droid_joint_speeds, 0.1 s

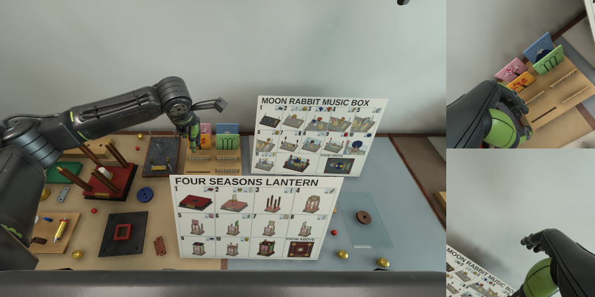R joints 116 49 -74 83 82 -97 33, 530 -291 571, -1 0 -100, 100 0 -1, 96, tips 15 -12 123, 21 106 124, 4 106 125, -13 107 122, -28 104 102. L joints 69 32 -78 104 58 -89 68, 454 92 186, -36 0 -93, -93 0 36, 18, tips 15 -30 125, 24 -63 126, 7 -64 126, -10 -40 66, -21 -39 59. Torso joints 476. Base. Head 0 55. Camera 96 -1 684, 57 0 -82, 0 -100 0

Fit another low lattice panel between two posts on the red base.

[0.00, 0.00, 0.00, 0.00, 0.00, 0.00, 0.00, 0.00, 0.000, 0.000, 0.000, 0.000, 0.000, 0.000, 0.000, 0.000, 0.000, 0.000, 0.000, 0.000, 0.000, 0.000, 0.000, -0.20, -0.58, -0.17, -0.40, -0.33, 0.09, 0.23, 0.81, 0.000, 0.000, 0.000, 0.000, 0.000, 0.000, 0.000, 0.000, 0.000, 0.000, 0.000, 0.000, 0.000, 0.000, 0.000, 0.000, 0.000, 0.000, 0.00, 0.00, 0.00]
